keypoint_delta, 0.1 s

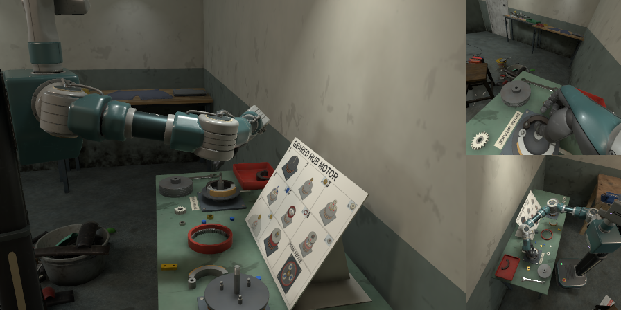R -50 451 1253, -41 91 -10, -24 -1 97, 10, tips 15 29 124, 15 65 125, 7 44 74, -10 40 66, -21 39 59. Base. Camera 585, 0 32 95, 100 -1 0

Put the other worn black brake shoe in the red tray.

R490512535515499478500500483t500499500i500502500m500500500r500500501l501500499 B500500500
